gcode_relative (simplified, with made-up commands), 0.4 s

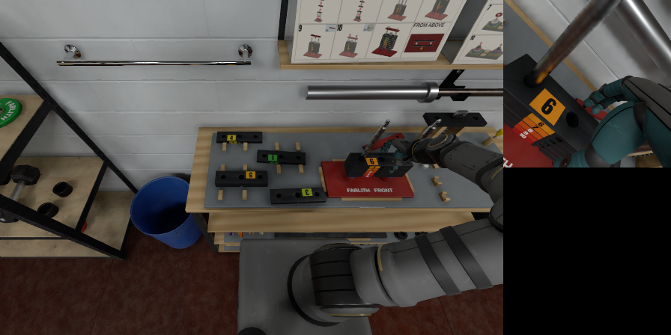R 434 -288 179, 0 -1 -100, 100 -3 0, 68, tips 13 -1 104, 18 80 105, 3 80 105. Base. Head 0 57. Camera 10 157 788, 54 0 -84, 0 -100 0

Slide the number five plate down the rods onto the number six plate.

G91 G1 X-32.0 Y17.9 Z1.9 A-0.2 B-0.2 C5.3 S68.4
